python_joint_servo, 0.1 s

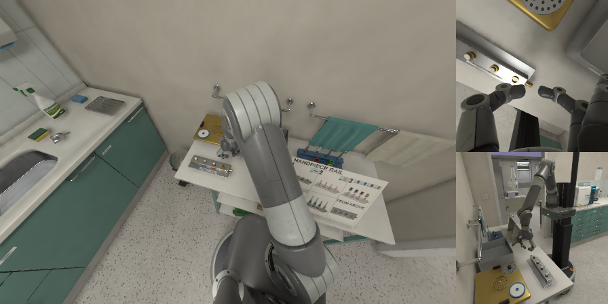R joints -50 43 -16 103 8 42 71, 495 332 120, 1 1 -100, 51 -86 0, 22, tips 0 -24 157, 30 124 158, 0 21 160, -30 124 158. Torso joints 846. Base. Camera 8 180 904, 54 19 -82, 33 -95 0
arm.servo_j([-0.875, 0.745, -0.284, 1.804, 0.139, 0.732, 1.243])
arm.gripper.move(0.022)
arm.move_thumb(0.000, -0.024, 0.157)
arm.move_index(0.030, 0.124, 0.158)
arm.move_middle(0.000, 0.021, 0.160)
arm.move_ring(-0.030, 0.124, 0.158)
torso.move(0.846)
base.move(0.000, 0.000, 0.000)

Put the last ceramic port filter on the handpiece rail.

arm.servo_j([-0.805, 0.712, -0.319, 1.824, 0.133, 0.766, 1.218])
arm.move_thumb(0.000, -0.024, 0.158)
arm.move_index(0.030, 0.125, 0.157)
arm.move_ring(-0.030, 0.125, 0.157)
